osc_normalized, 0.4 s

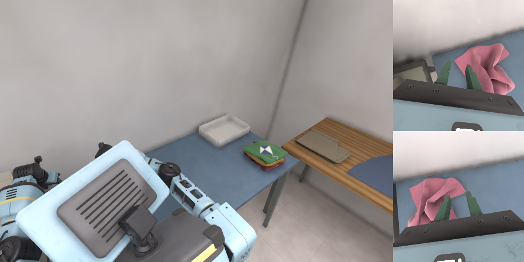R 761 -21 103, 51 8 -86, 8 -100 -5, 36. L 801 198 113, 45 -24 -86, -49 -87 -2, 34. Base. Camera -144 67 911, 64 -51 -57, -61 -79 2

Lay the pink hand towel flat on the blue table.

[0.083, -0.011, -0.113, 0.064, -0.015, -0.114, 0.34, 0.068, 0.000, -0.113, -0.012, -0.011, 0.108, 0.36, 0.000, 0.000, 0.000]
